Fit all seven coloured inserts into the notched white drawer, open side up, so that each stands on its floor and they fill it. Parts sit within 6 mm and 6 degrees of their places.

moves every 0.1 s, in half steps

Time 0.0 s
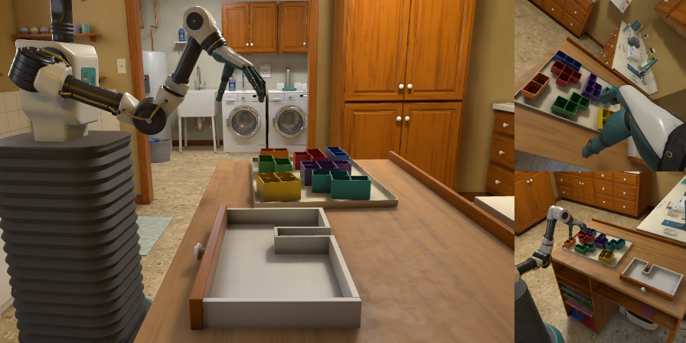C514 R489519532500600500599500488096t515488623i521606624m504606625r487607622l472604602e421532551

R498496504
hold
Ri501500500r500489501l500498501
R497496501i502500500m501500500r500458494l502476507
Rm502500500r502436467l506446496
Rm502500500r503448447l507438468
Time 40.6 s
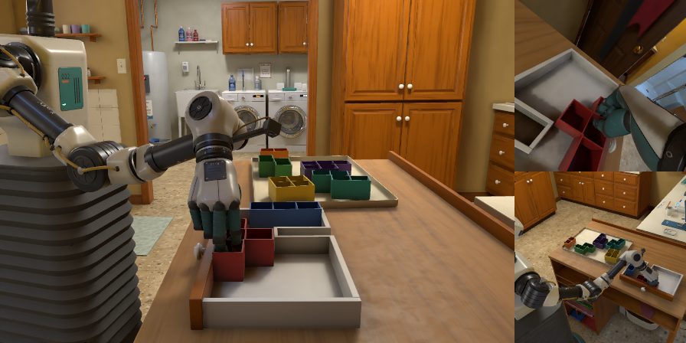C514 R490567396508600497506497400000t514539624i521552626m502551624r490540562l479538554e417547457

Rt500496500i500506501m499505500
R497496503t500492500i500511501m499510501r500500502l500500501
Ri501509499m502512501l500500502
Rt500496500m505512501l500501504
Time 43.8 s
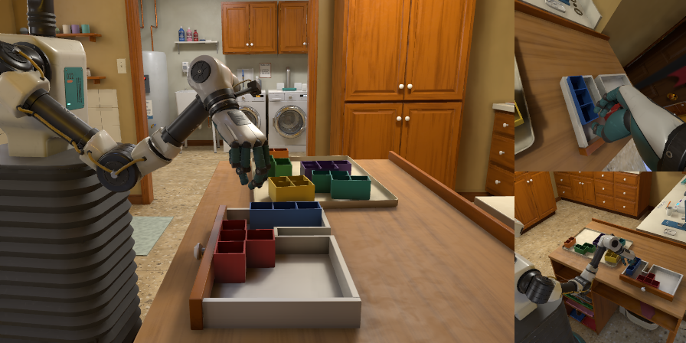C514 R499552443500600500566500425017t514531624i524562625m506563625r490540566l479539559e422554478

B500500567
B501500572
B501500577
B500500582
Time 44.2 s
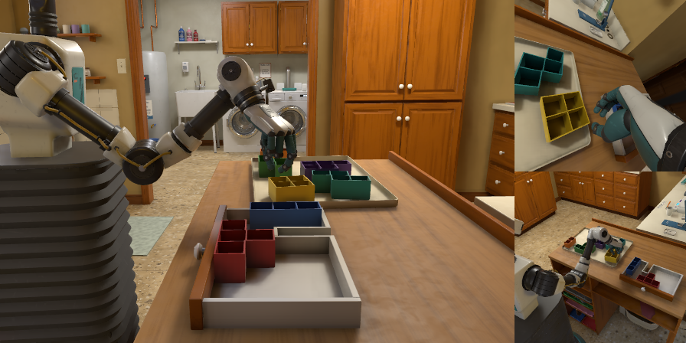C514 R513552474500600500581500441017t514531624i524562625m506563625r490540566l479539559e431554492

B500499583
B501499585
R497496501 B501500585
B501500583
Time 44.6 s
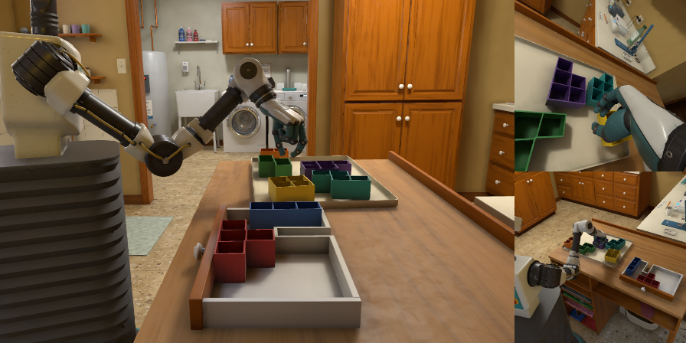C514 R521552514500600500593500462017t514531624i524562625m506563625r490540566l479539559e437554511

B500500581
B500500578
B501500575
B501500569
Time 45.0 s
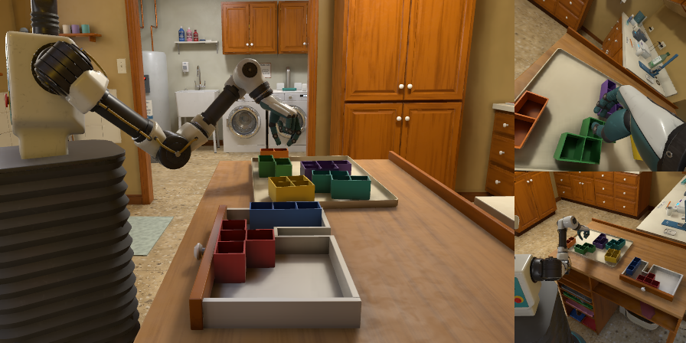C514 R519552550500600500599500484017t514531624i524562625m506563625r490540566l479539559e438554529

B501500562
B500500554
B500500546
B500500537
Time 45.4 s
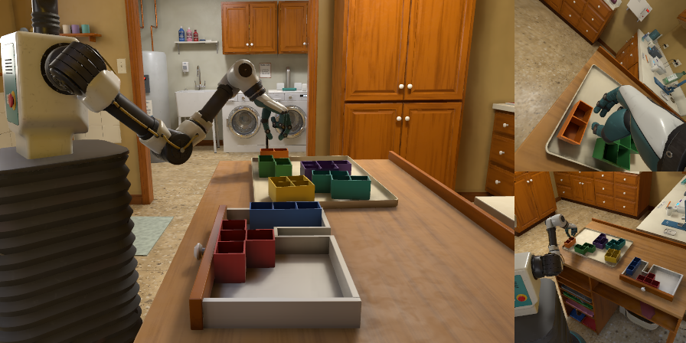C514 R514552574500600500600500499017t514531624i524562625m506563625r490540566l479539559e436554541

B500500528
B500500519
hold
hold
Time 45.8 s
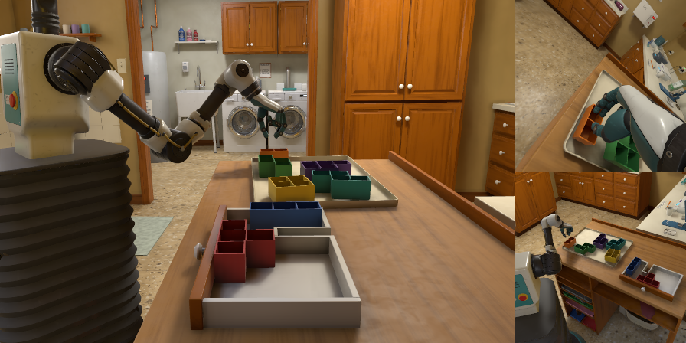C514 R511552581500600500600500504017t514531624i524562625m506563625r490540566l479539559e435554546

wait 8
R497496501
hold
hold
hold
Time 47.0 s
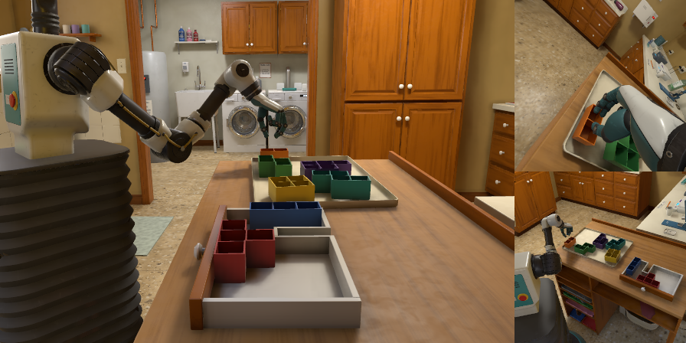C514 R511552581500600500600500503017t514531624i524562625m506563625r490540566l479539559e435554546

R504518491500502500500
R511540481500504500500
R508552482498504499500
R501546492
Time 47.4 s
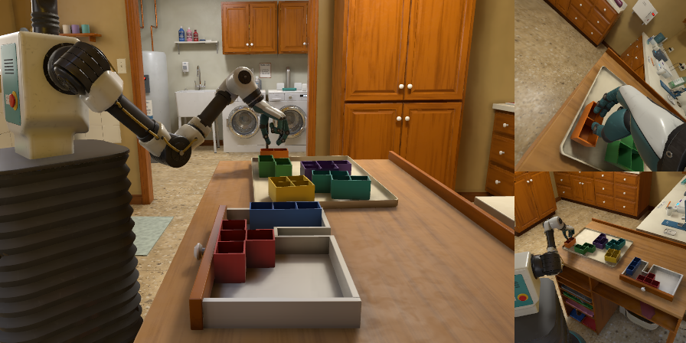C514 R513559578500600500600500502017t514531624i524562625m506563625r490540566l479539559e435557542

R496538500
R497530501
R497522501
R498516499
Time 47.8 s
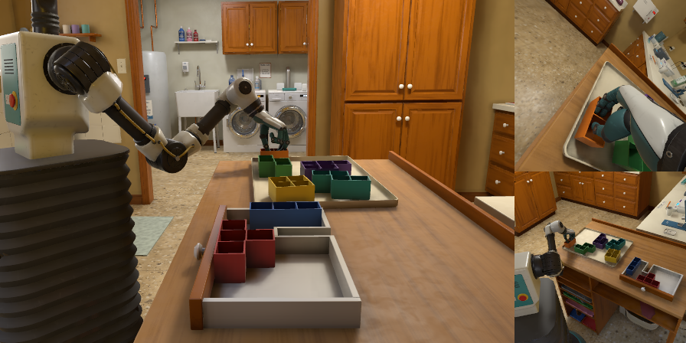C514 R513566578500600500600500501017t514531624i524562625m506563625r490540566l479539559e432560540

hold
hold
hold
Rt501503500i500496500m500496500
hold
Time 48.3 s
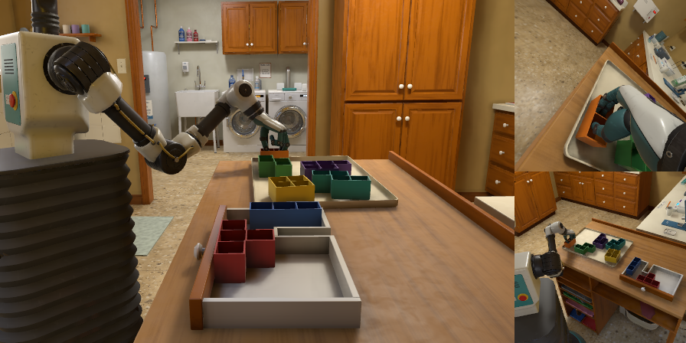C514 R513567578500600500600500501016t515531624i524562625m506562625r490540566l479539559e432561540

Ri500495500m500496500
Rt500503500i500495500m500496500
Ri500495500m500496500
Rt500503500i500495500m500496500
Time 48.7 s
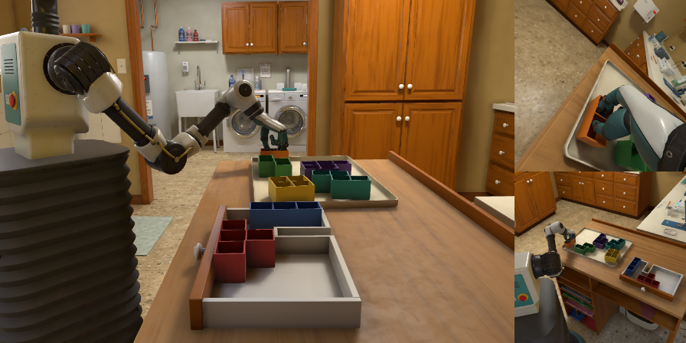C514 R513567578500600500600500501006t515535624i524556625m506556625r490540566l479539559e432561540

Rt500503500i500495500m500496500
Rt500503501i500496500m500496501
Rt500503501m500496501
Rt500500499m500500499
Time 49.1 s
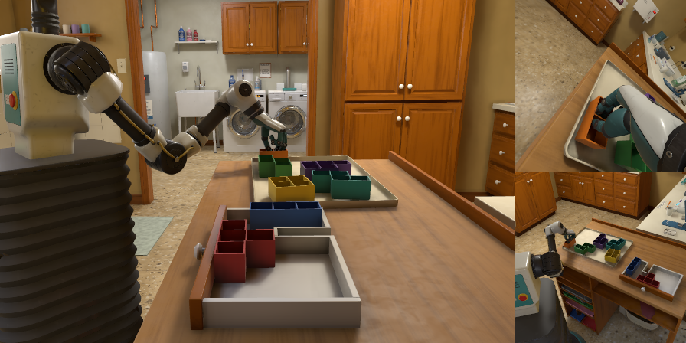C514 R513567578500600500600500501000t515537625i524552626m506552626r490540566l479539559e432560540

Rt501511495i498494497m500496496r500500499l500500499
Rt502522490i497488495m499491494r500500497l500500497
Rt504529486i496486493m499487492
Rm499488493r500500497
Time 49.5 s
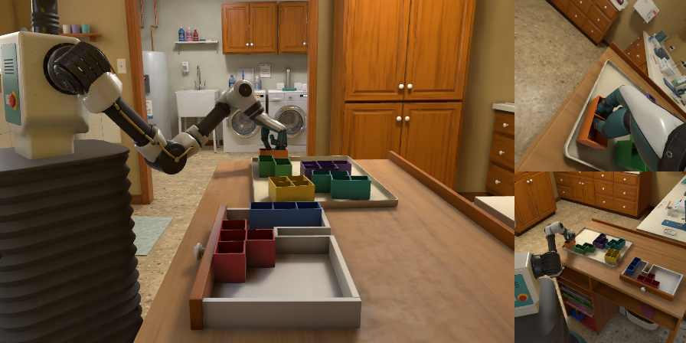C514 R513567578500600500600500501000t515539623i525550625m505551624r490540563l479539557e432561540

Rm500488493r500500497l501501498
Rt504527487l501501498
Rr500500497l501501498
Rt504528487i495487494m503490495r500500497l500500498
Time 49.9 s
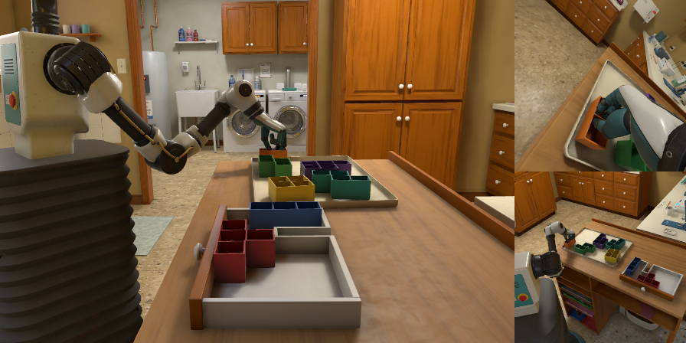C514 R513567578500600500600500501000t515539623i525549625m502550623r491540560l479540554e432561540

Rl501498500
Rm503490494
hold
Rm500488493
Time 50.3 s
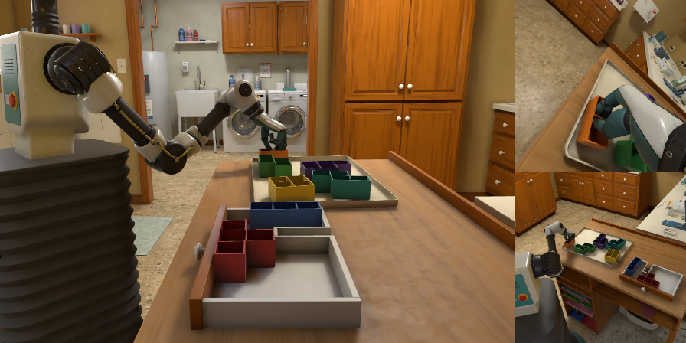C514 R513567578500600500600500501000t516539623i526549625m508551624r491540558l480538554e432561540

Rm497487492
hold
hold
hold
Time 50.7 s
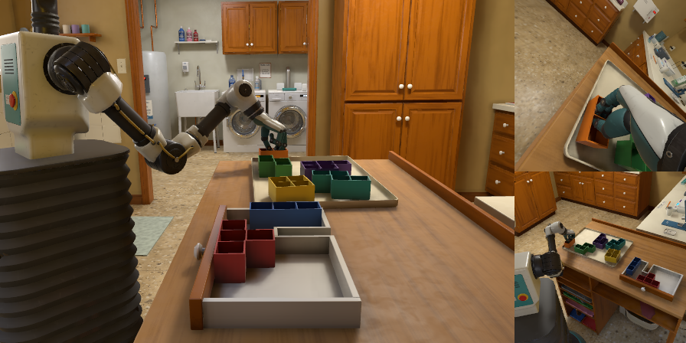C514 R513567578500600500600500501000t516539623i526549625m506551624r491540558l480538554e432561540

hold
hold
R496486500
R496474500
R497456501
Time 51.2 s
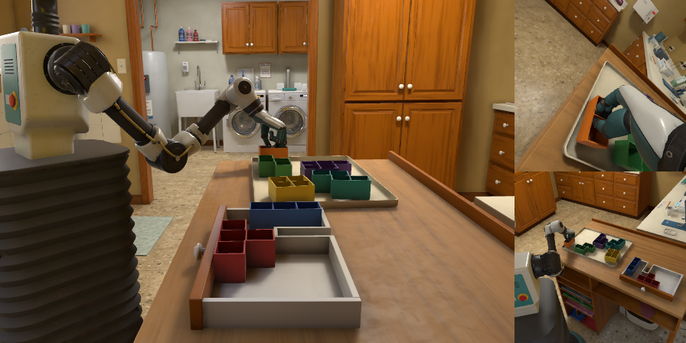C514 R513564578500600500600500501000t516539623i526549625m506551624r491540558l480538554e432560540

R498444499
R498434499
R499436497
R507448488500492500500
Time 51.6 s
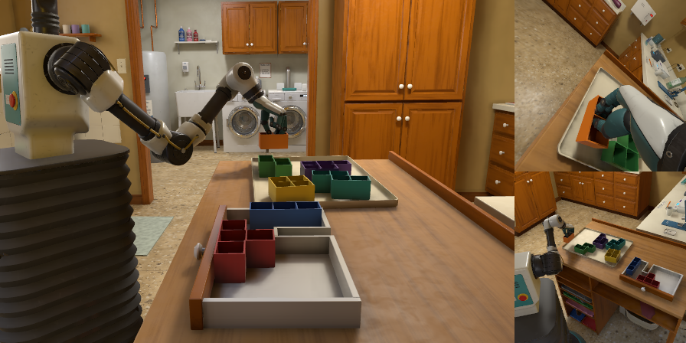C514 R513553578500600500600500502000t516539623i526549625m506551624r491540558l480538554e436555544

R520464474500482500500
R534478456500472500500
R543484447500466500500
R545488441502462501500
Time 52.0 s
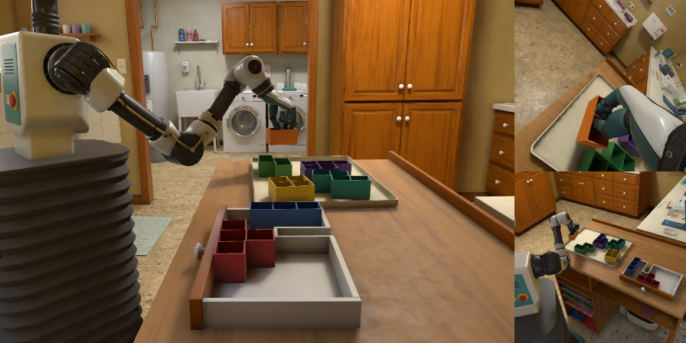C514 R521549569500600500598500522000t516539623i526549625m506551624r491540558l480538554e446554535

R545490441502462501500
R546492439500462500500
R545494443500462500500
R538494453500468500500
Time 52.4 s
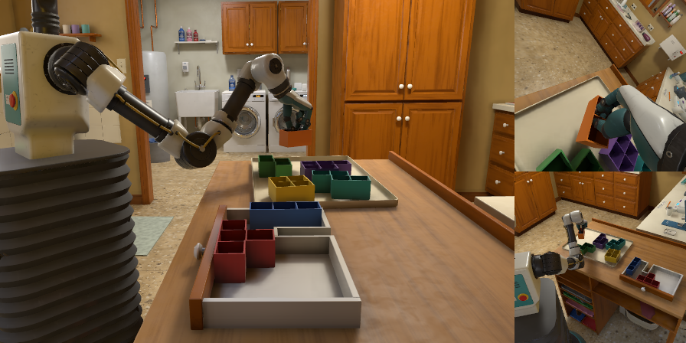C514 R531548557500600500588501547000t516539623i526549625m506551624r491540558l480538554e457552516

R527494464502476501500
R512494481503486499500
R503496493
hold
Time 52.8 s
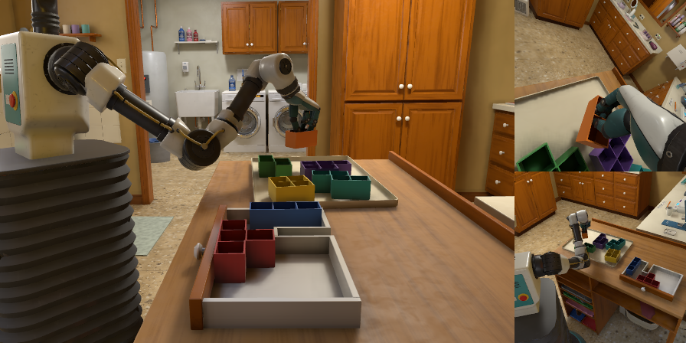C514 R533548554500600501584500554000t516539623i526549625m506551624r491540558l480538554e461550507

hold
hold
B500499497
B498497488
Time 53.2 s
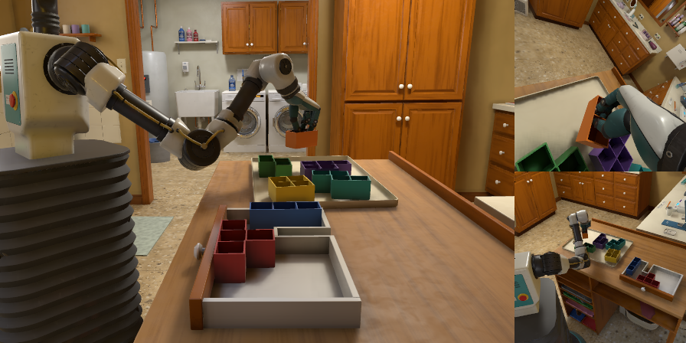C514 R534548553500600500584500554000t516539623i526549625m506551624r491540558l480538554e461550506

B496494475
B494490461
B492487448
B491485438
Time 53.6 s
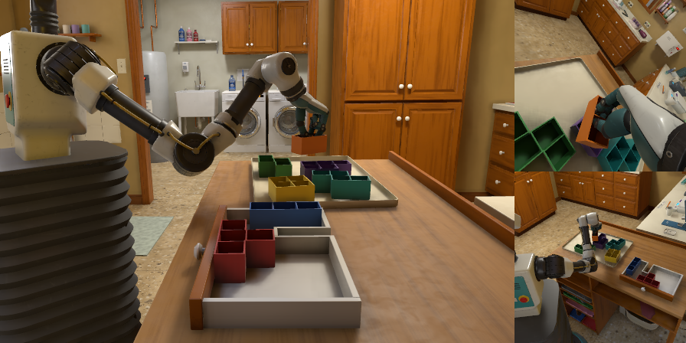C514 R537548525500600500590500543000t516539623i526549625m506551624r491540558l480538554e460550491

B489483430
B489482426
B488481422
B488481422
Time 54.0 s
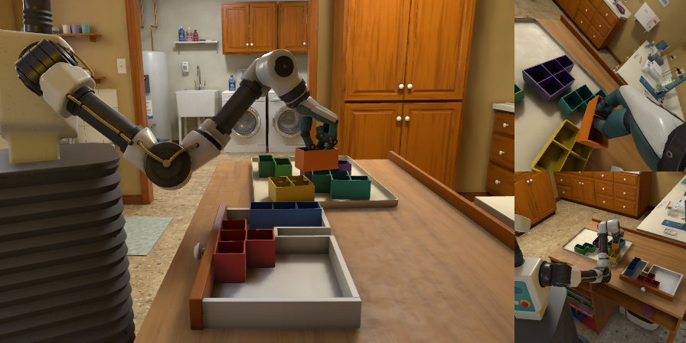C514 R535548478500600501597500522000t516539623i526549625m506551624r491540558l480538554e452550462

B488482425
B489483429
B490485438
B492487448
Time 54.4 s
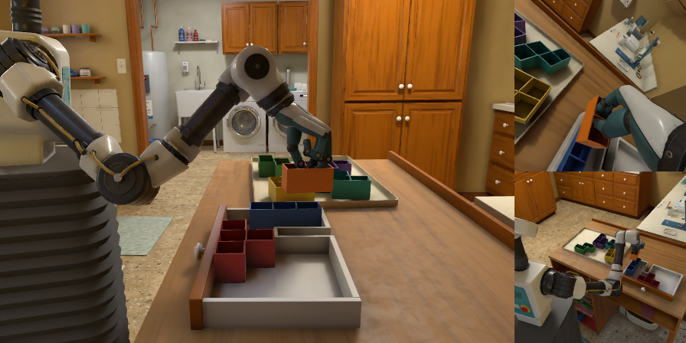C514 R523548437500600501600500503000t516539623i526549625m506551624r491540558l480538554e439550437

B494490460
B496493473
B498497487
hold
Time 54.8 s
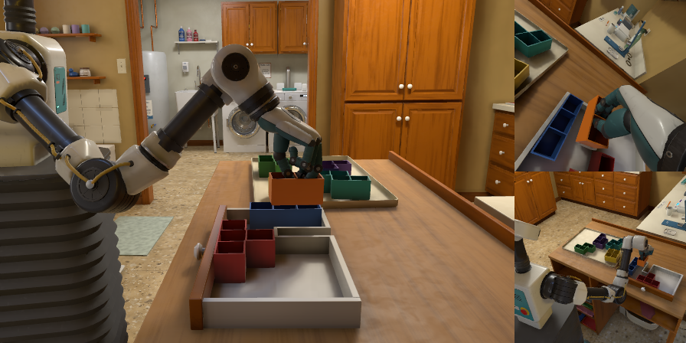C514 R518548423500600501600500496000t516539623i526549625m506551624r491540558l480538554e432550427

hold
hold
hold
hold
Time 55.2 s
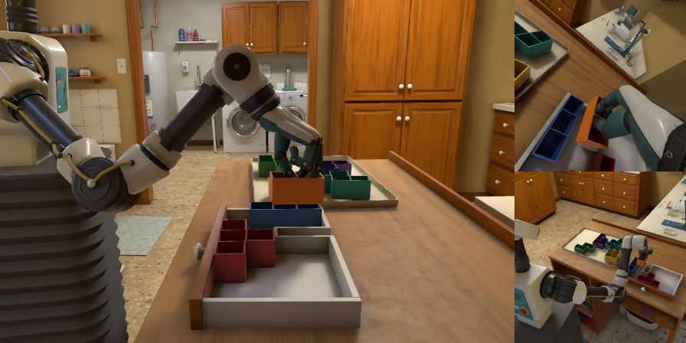C514 R518548424500600501600500496000t516539623i526549625m506551624r491540558l480538554e432550427

hold
hold
R500504504499504497500
R500512504497510497500
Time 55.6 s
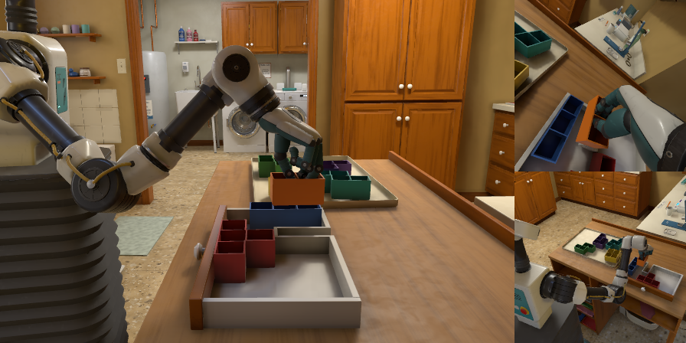C514 R519549424501600500600499495000t516539623i526549625m506551624r491540558l480538554e432550427

R499518506497512497500
R501518507497512497500
R500512504
R498506504
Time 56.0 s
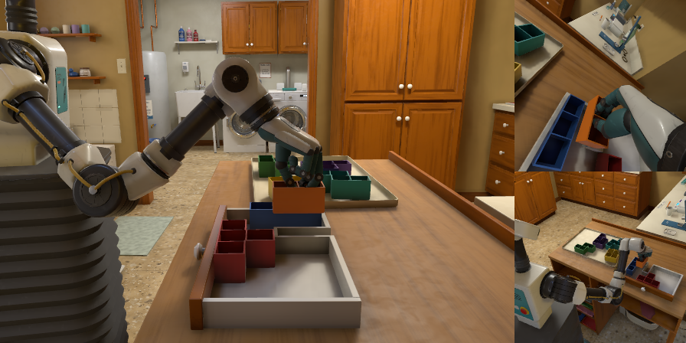C514 R519553425503600499599497488000t516539623i526549625m506551624r491540558l480538554e430553430

hold
hold
R497498501
hold
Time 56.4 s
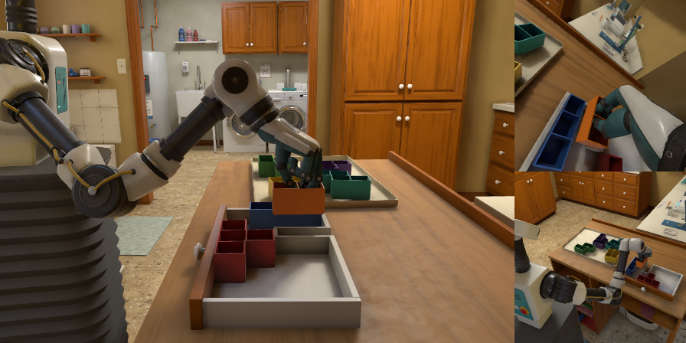C514 R519554425503600499599497488000t516539623i526549625m506551624r491540558l480538554e430554430

hold
hold
R499498502
R498502504
R498506504
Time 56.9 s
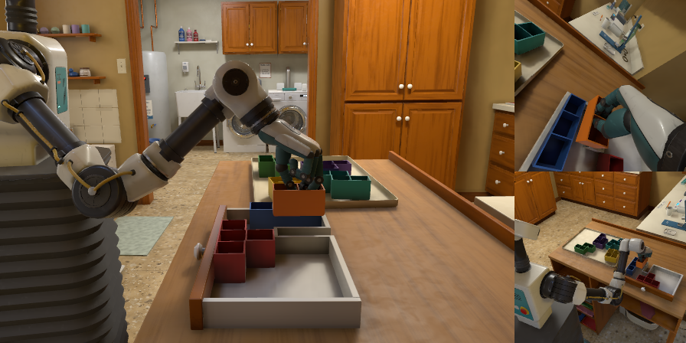C514 R519554425503600499599497488000t516539623i526549625m506551624r491540558l480538554e430554430

R498506504499502497500
R497504501
R497502503
R497502501500500500500
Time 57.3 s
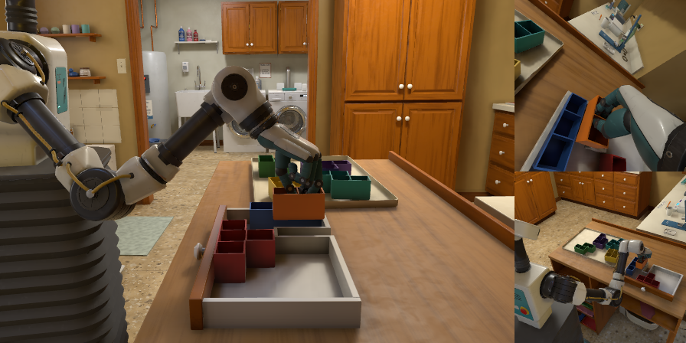C514 R519556425504600498599496487000t516539623i526549625m506551624r491540558l480538554e429555431

R498502504
R498504504
R498504504
R497504503
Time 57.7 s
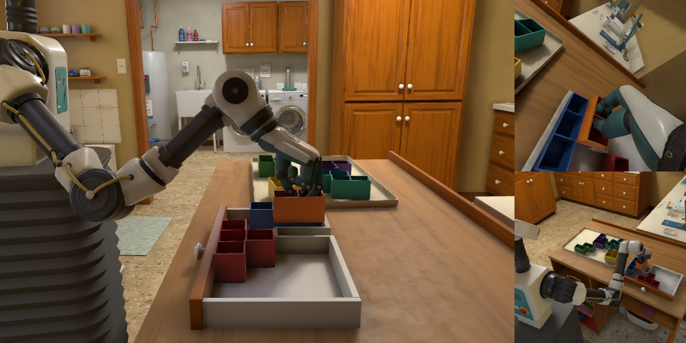C514 R519558425503600498599496487000t516539623i526549625m506551624r491540558l480538554e428556431

R497502503
R497502503
R497504503
R497504503
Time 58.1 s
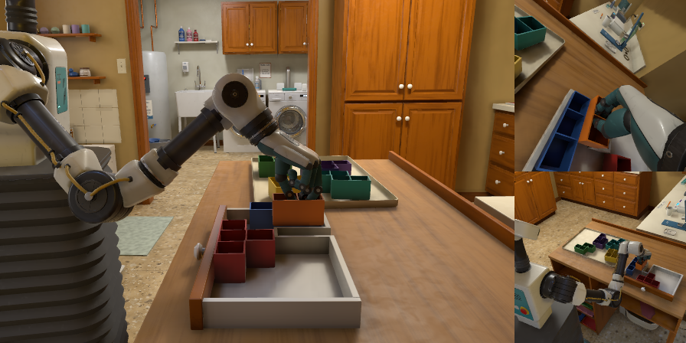C514 R519559426503600498599497487000t516539623i526549625m506551624r491540558l480538554e428556431

R498502504
R499502502
R499504502
R497504501
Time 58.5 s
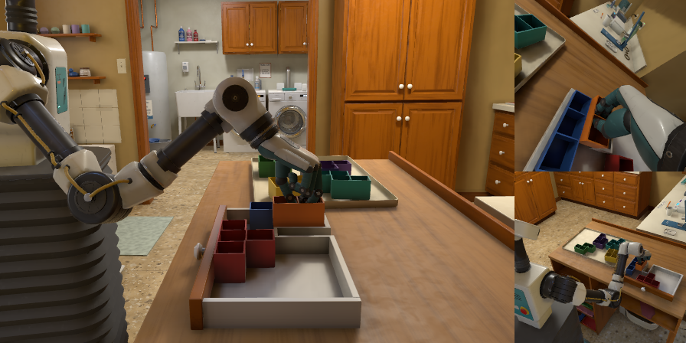C514 R519561426503600498599496487000t516539623i526549625m506551624r491540558l480538554e427557431

R497506501
R497508501
R497508501
R499508502
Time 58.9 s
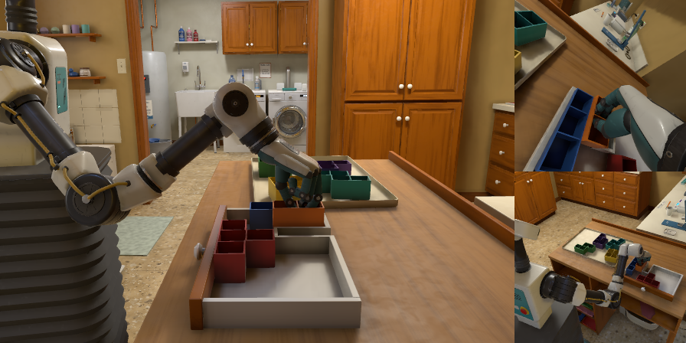C514 R519563425503600498599496487000t516539623i526549625m506551624r491540558l480538554e426558431

R499508502
R499508502
R499508502
R497508501
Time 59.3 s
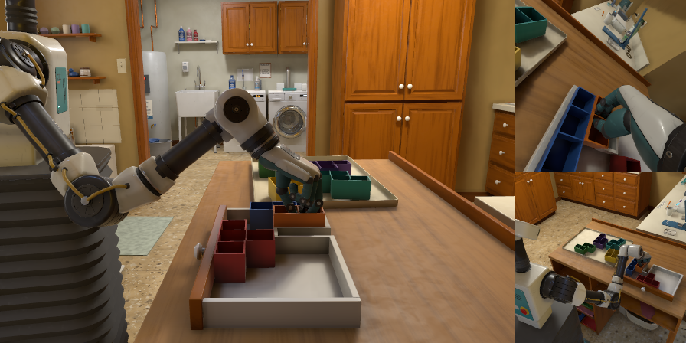C514 R520565426503600498599496487000t516539623i526549625m506551624r491540558l480538554e425559431

R497508501
R497508501
R497506501
R497502503
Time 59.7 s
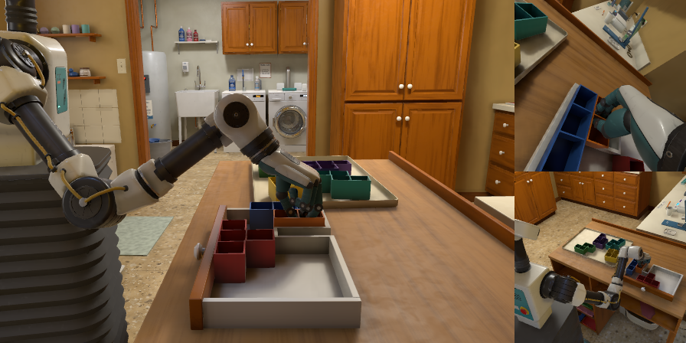C514 R519567425504600498599496487000t516539623i526549625m506551624r491540558l480538554e424559431

R497496501
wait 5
Rt502520492i495491496m499491495l500499500
R498496504t500506498i499497499m500497499l500499500
Rt500499500i500501500m500501500l500501500
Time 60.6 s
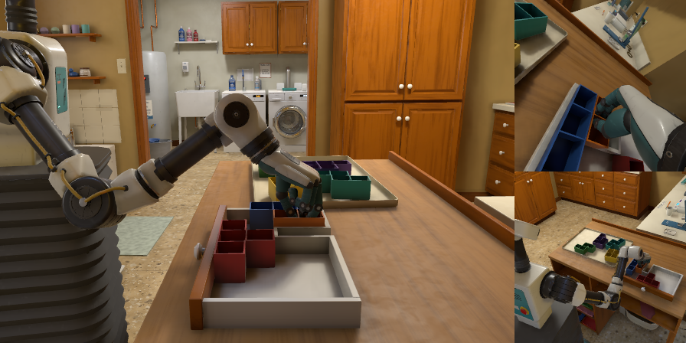C514 R519567425503600498599496487000t516538624i526549625m505551624r491540558l479538554e424559431

Rt500497500i502505501m501503500l500501500
Rt500495500i501507500m500506500r500500501
Rt500491500i500513500m500511500r500500503l500500503
R497496501t500494500i498513500m500509500r500499504
